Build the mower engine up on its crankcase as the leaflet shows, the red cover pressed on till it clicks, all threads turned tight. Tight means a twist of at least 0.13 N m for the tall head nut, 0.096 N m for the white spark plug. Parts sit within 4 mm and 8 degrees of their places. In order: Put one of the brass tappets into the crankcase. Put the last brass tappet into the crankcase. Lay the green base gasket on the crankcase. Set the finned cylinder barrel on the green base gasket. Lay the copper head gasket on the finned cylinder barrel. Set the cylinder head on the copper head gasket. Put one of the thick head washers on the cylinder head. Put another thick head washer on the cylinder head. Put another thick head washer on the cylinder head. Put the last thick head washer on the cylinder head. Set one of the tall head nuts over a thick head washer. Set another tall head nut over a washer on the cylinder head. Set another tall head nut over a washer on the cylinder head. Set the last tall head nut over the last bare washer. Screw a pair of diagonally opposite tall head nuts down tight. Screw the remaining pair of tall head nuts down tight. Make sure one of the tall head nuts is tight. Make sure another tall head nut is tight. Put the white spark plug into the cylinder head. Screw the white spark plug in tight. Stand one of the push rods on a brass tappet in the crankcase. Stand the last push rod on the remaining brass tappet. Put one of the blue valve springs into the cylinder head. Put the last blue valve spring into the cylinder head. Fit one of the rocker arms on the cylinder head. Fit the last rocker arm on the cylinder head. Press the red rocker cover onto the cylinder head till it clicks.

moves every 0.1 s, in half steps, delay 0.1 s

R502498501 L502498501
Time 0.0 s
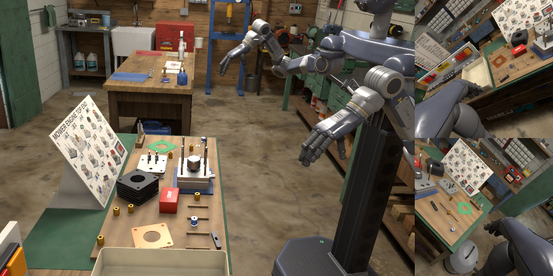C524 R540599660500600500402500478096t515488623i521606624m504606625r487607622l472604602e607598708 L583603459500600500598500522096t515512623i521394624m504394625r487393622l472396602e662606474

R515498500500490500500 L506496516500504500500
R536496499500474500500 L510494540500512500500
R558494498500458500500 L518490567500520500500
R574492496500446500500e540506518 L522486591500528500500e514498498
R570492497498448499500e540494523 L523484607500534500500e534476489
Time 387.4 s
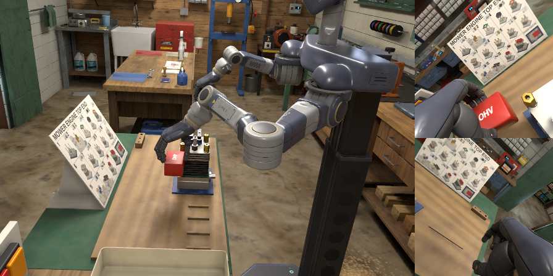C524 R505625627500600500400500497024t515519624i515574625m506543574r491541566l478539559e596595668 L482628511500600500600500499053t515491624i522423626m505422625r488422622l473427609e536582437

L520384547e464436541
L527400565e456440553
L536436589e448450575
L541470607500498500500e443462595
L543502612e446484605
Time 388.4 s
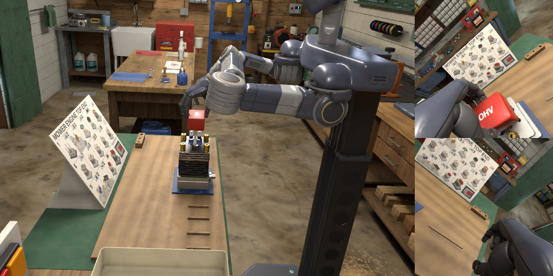C524 R505625627500600500400500497024t515519624i515574625m506543574r491541566l478539559e596594668 L498613553500600499600500500053t515491624i522423626m505422625r488422622l473427609e517568475

L504514502
hold
Lt503466493r500505499
hold
hold
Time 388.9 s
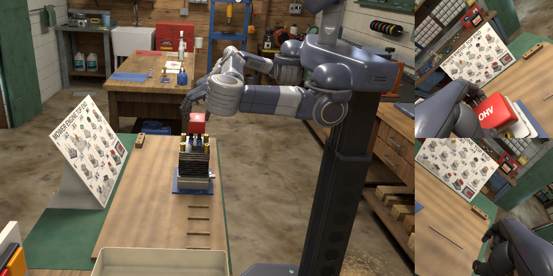C524 R505625627500600500400500497024t515519624i515574625m506543574r491541566l478539559e596594668 L498615553500600499600500500053t516491624i522423626m505422625r488422621l473427609e516569475

hold
L502498495
hold
hold
L503498497
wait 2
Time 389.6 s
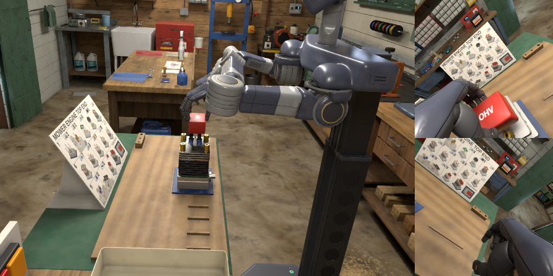C524 R505625627500600500400500497024t515519624i515574625m506543574r491541566l478539559e596594668 L498615553500600499600500500053t516491624i522423626m505422625r488422621l473427609e516569475

L502502496
L499506497
L497508497497502501500
L497508497
L501508498t500466493
L503508497
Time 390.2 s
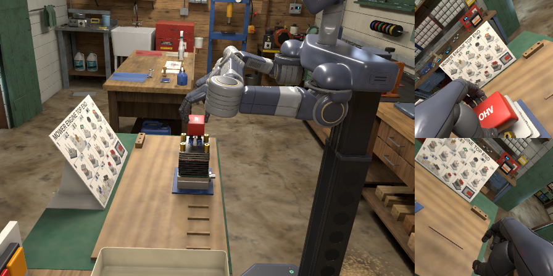C524 R505625627500600500400500497024t515519624i515574625m506543574r491541566l478539559e596594668 L497617552500600498600500499053t516491624i522423626m505422625r488422621l473427609e516570475

L503510497
L502510496
L501510498
L503508499
L503508499
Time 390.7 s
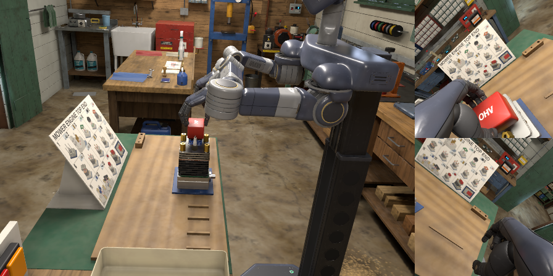C524 R505625627500600500400500497024t515519624i515574625m506543574r491541566l478539559e596594668 L497621552500600498600500499053t515491624i522423626m505422625r488422621l473427609e516572474

L503508499
L503510497
L503510497
L502510496
L501508498
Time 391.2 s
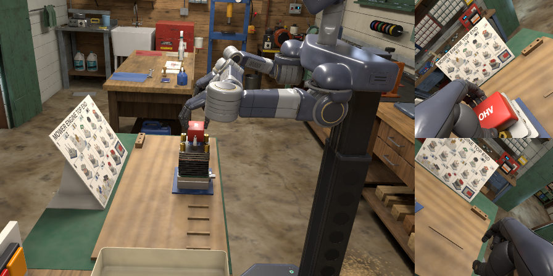C524 R505625627500600500400500497024t515519624i515574625m506543574r491541566l478539559e596594668 L497624552500600498600500499053t515491624i522423626m505422625r488422621l473427609e516574474

hold
hold
L503498497
L503502497e501492498
L502506496e501494498
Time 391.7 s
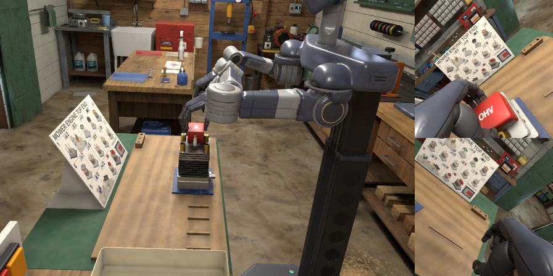C524 R505625627500600500400500497024t515519624i515574625m506543574r491541566l478539559e596594668 L497625552500600498600500499053t515491624i522423626m505422625r488422621l473427609e516574474

L501508498e500502500
L503510499e499506502
L503510499e499508502
L503510497
L503510497
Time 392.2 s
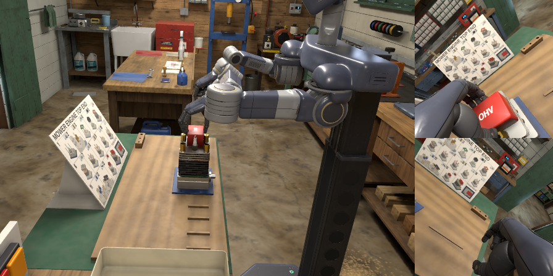C524 R505625627500600500400500497024t515519624i515574625m506543574r491541566l478539559e596594668 L497627552499600498600501499053t515491624i522423626m504422625r488422621l473427609e516575474

L503512497
L503516497
L503522497
L503526497
L503530497t502465493i499518496r500504500
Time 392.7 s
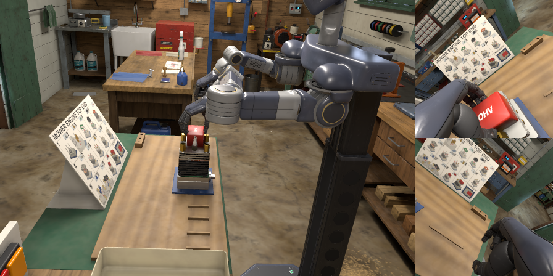C524 R506625627500600500400500497024t515519624i515574625m506543574r491541566l478539559e596594668 L497628552499600499600501499053t515491624i521423625m504423625r488422621l473427609e516576474

L503532497
L503536497
L498500499500500500500
L502500496
hold
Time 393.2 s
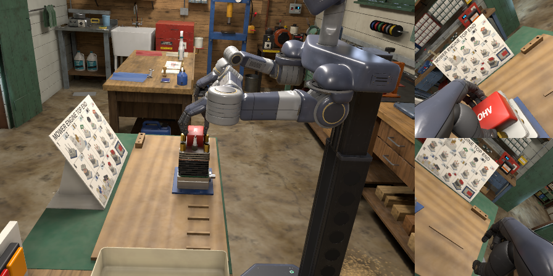C524 R505625627500600500400500497024t515519624i515574625m506543574r491541566l478539559e596594668 L497628553499600499600501499053t514491624i521424625m504423625r488423622l473427609e516577474

L503502497500500500500
hold
hold
L503502497498502499500t503467494i500517497
Lt501484499i500508499m500504499r500502500
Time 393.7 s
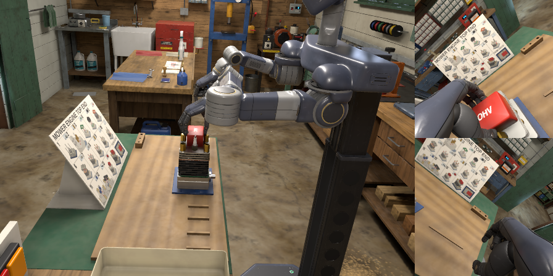C524 R505625627500600500400500497024t515519624i515574625m506543574r491541566l478539559e596594668 L497628553499600498600501498053t515491624i521423625m504423625r488423622l473427609e516576474

L503500497t499500500i499500500m500499500r500499500
Lt499502500i500498500m500498500r500498500l500498500
Lt500502500i500498500m500497500r500497500l500496500
Lt500503500i500497500m500497500r500496500l500495500
L503496497t500506500i500491500m500492500r500490500l500488500
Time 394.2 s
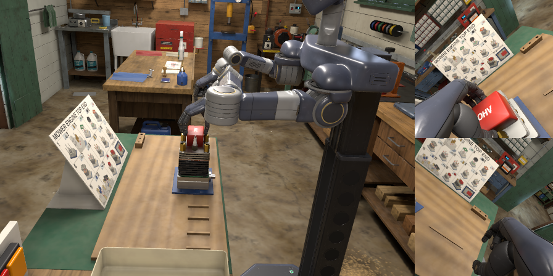C524 R505625627500600500400500497024t515519624i515574625m506543574r491541566l478539559e596594668 L497628552500600498600500498060t514494624i521420625m504419625r488419622l473423609e516576474

L505476494t500504500i500491500m500492500l501488500
L507454485t501500500i500495500l500490499
L516452455t501500500i500496500m500495500r500496500l500494498e513476457
L529460421501500498500t500502500i500495500m500495500r500495500l500495498e526478424
L537470400e539488406
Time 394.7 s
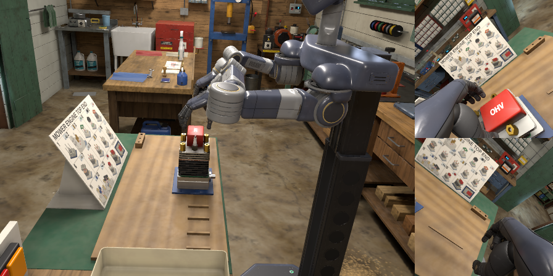C524 R505625627500600500400500497024t515519624i515574625m506543574r491541566l478539559e596594668 L500619543500600498600500498075t515498624i521409625m504409625r488408622l473407608e519572465

L540476393t500502500i500497500m500497500r500497499l500497499e550494400
L540482393t500502500i500497500m500497500r500498500l500497499
L538486392t500503500i500497500m500497500r500497500l500497499
L539488390t500503500i500497500m500497500r500497500e595518394
L540490393t500503500i500497500m500497500r500497500l500498499e611516401
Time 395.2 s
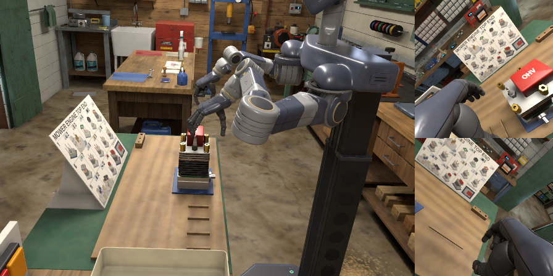C524 R505625627500600500400500497024t515519624i515574625m506543574r491541566l478539559e596594668 L510614513500600499600500498084t515503624i521404625m504404625r487403622l473403606e538574435

L539490401m500497500
L534492412497500501500t500502500i500498500r500498500l500498499
L524494434
L515496458
L509496480
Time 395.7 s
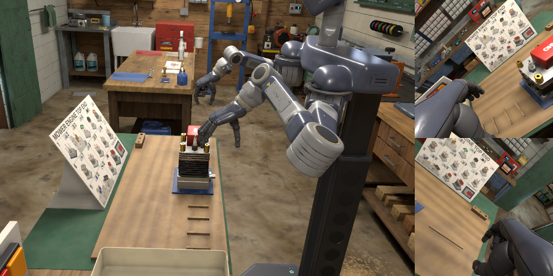C524 R505625627500600500400500497024t515519624i515574625m506543574r491541566l478539559e596594668 L518612492499600498600501498090t515506624i521400625m504401625r487400622l473401605e565581419

hold
hold
hold
hold
hold
R503500499 L502500501
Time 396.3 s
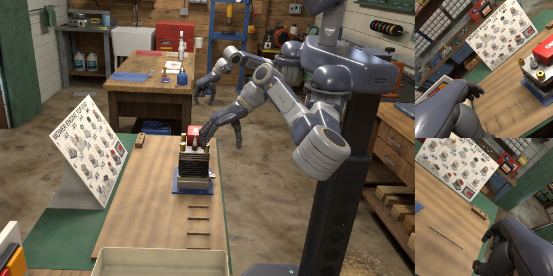C524 R505625627500600500400500497024t515519624i515574625m506543574r491541566l478539559e596594668 L518612492500600498600500498090t515506624i521400625m504401625r487400622l473401605e566581419

hold
hold
hold
hold
hold
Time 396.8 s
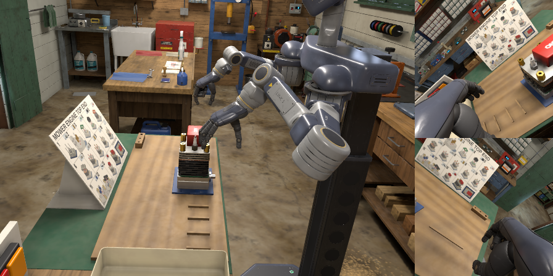C524 R505625627500600500400500497024t515519624i515574625m506543574r491541566l478539559e596595668 L518612492500600498600500498090t515506624i521400625m504401625r487400622l473401605e565581419

hold
hold
hold
hold
hold
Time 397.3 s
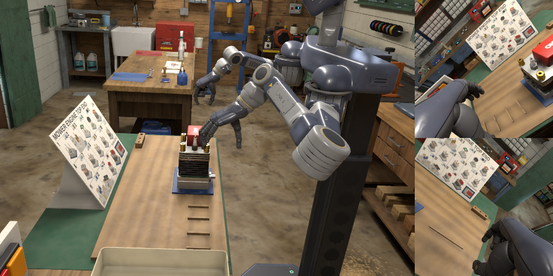C524 R505625627500600500400500497024t515519624i515574625m506543574r491541566l478539559e596595668 L518612492500600498600500498090t515506624i521400625m504401625r487400622l473401605e565581419

done
